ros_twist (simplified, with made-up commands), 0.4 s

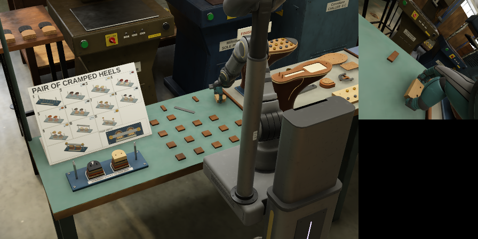R 544 -90 21, 0 0 -100, 97 -24 0, 42, tips 13 12 104, 18 67 106, 3 68 105. Base. Camera -924 786 1133, 74 -34 -59, -43 -90 -2

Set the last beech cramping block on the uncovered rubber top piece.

twist: {linear: {x: -0.032, y: 0.091, z: 0.167}, angular: {x: 0.00, y: 0.00, z: 0.25}}
gripper: {position: 0.026}
thumb: {thumb_x: 0.001, thumb_y: 0.015, thumb_z: -0.005}
index: {index_x: -0.001, index_y: -0.012, index_z: -0.004}
middle: {middle_x: 0.000, middle_y: -0.012, middle_z: -0.004}
cmd_vel: {linear: {x: 0.000, y: 0.000}, angular: {z: 0.000}}
